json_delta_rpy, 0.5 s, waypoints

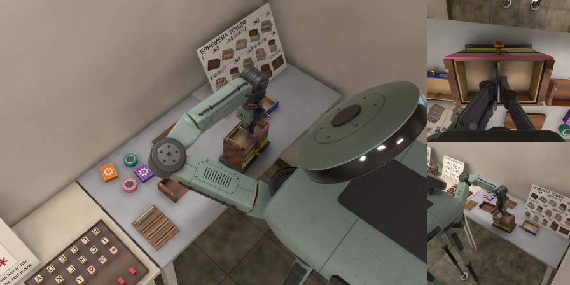R 526 -201 937, 1 0 -100, -6 100 0, 2. Base. Camera 56 503 2005, 39 -44 -81, -74 -67 0

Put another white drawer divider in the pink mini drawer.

{"arm": {"position": {"x": -0.1, "y": 0.3, "z": -0.8}, "rotation": {"roll": 0.0, "pitch": -0.1, "yaw": 0.0}, "grip": 0.10}, "base": {"forward": 0.0, "left": -0.2, "turn_left": 0.0}}
